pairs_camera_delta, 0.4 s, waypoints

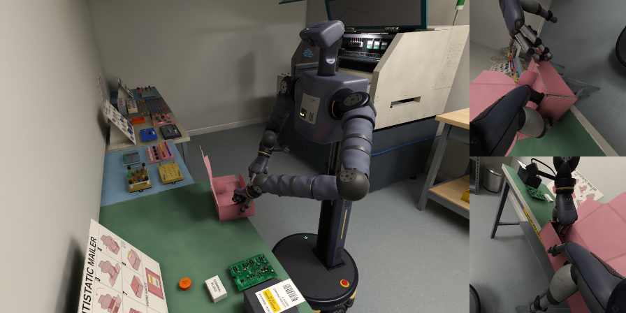R 123 137 1263, 1 92 40, -55 34 -76, 96, tips 15 -12 123, 24 106 124, 6 106 125, -10 40 67, -21 39 60. L 23 233 1122, -36 88 31, 22 40 -89, 3, tips 14 -38 123, 23 -57 123, 8 -56 123, -10 -43 56, -22 -42 51. Base. Camera 1613, -5 -89 -45

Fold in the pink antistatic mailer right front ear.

R: position x=-10 y=-18 z=+45 rotation rx=+2.2 ry=-3.9 rz=-3.9 thumb thumb_x=+0 thumb_y=+0 thumb_z=+0 index index_x=+0 index_y=-1 index_z=+1 middle middle_x=+0 middle_y=+0 middle_z=+0 ring ring_x=+0 ring_y=+0 ring_z=+0 little little_x=+0 little_y=+0 little_z=+0 | L: position x=+6 y=+9 z=-5 rotation rx=-0.6 ry=-7.5 rz=-5.0 grip=-2 thumb thumb_x=+8 thumb_y=-39 thumb_z=-22 index index_x=-2 index_y=+14 index_z=-6 middle middle_x=-4 middle_y=+17 middle_z=-9 ring ring_x=+0 ring_y=+1 ring_z=+1 little little_x=+1 little_y=+0 little_z=+1 | base forward=+0 left=+0 turn_left=+0.1
